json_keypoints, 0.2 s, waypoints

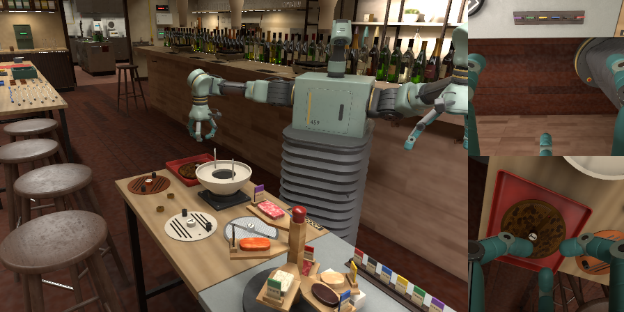R 265 -465 953, 0 0 -100, 79 -61 0, 34, tips 0 -25 133, 22 12 133, -22 12 133. L 527 363 1141, 0 0 -100, 0 -100 0, 142, tips 0 82 147, 71 -41 147, -71 -41 147. Base. Camera 1375 259 1411, -82 -43 -37, -46 89 0
{"right": {"points": [264.1, -465.1, 1072.6, 243.1, -448.8, 952.5, 286.1, -481.7, 952.8], "thumb": [0.0, -24.8, 132.5], "index": [21.7, 12.4, 132.6], "middle": [-22.0, 12.5, 132.8]}, "left": {"points": [526.9, 362.6, 1261.3, 526.8, 281.6, 1141.3, 526.7, 443.7, 1141.3], "thumb": [0.0, 82.0, 146.6], "index": [71.1, -41.0, 146.5], "middle": [-71.1, -41.0, 146.5]}, "base": [0.0, 0.0, 0.000]}

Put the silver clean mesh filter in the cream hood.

{"right": {"points": [326.0, -386.9, 1119.8, 303.5, -371.5, 999.8, 348.7, -401.6, 999.8], "thumb": [0.0, -25.6, 132.9], "index": [22.8, 12.6, 133.6], "middle": [-21.8, 12.3, 132.7]}, "left": {"points": [526.7, 363.7, 1261.0, 526.5, 282.4, 1141.1, 526.4, 444.5, 1140.8]}, "base": [-0.4, -0.3, 0.000]}
